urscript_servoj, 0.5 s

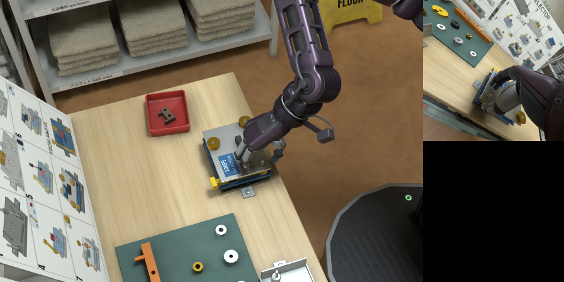R joints 120 30 -122 124 63 -68 106, 472 -63 911, 0 0 -100, 100 -10 0, 39, tips 13 14 104, 20 65 105, 5 65 105, -8 34 55, -18 33 50. Torso joints 567. Base. Camera 766 552 1923, -18 -56 -81, -94 34 -3
servoj([2.0867, 0.5288, -2.1380, 2.1726, 1.1011, -1.1920, 1.8574])
rq_move(133)
set_thumb([0.013, 0.014, 0.104])
set_index([0.020, 0.065, 0.105])
set_middle([0.005, 0.065, 0.105])
set_ring([-0.008, 0.034, 0.055])
set_little([-0.018, 0.033, 0.050])
set_torso([0.567])
set_base([0.000, 0.000, 0.0000])

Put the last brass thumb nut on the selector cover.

servoj([2.1100, 0.6824, -2.1951, 2.1446, 1.1381, -0.7852, 1.2033])
rq_move(132)
set_ring([-0.008, 0.033, 0.055])
set_little([-0.017, 0.033, 0.049])
